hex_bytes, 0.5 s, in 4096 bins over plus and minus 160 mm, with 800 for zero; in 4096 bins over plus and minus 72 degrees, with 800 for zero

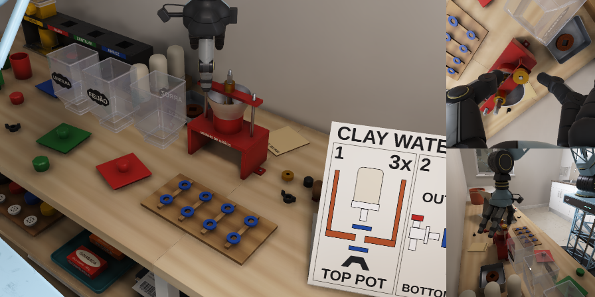R -26 516 991, 0 100 0, -2 0 100, 59, tips 0 -42 176, 30 125 157, 0 40 178, -30 125 157. Camera 728, 1 59 80, 100 -2 0

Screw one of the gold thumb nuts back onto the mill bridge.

7FC7FD7FA7FE7FE7F9AEB80084E8018008008008007AE7FE800800800
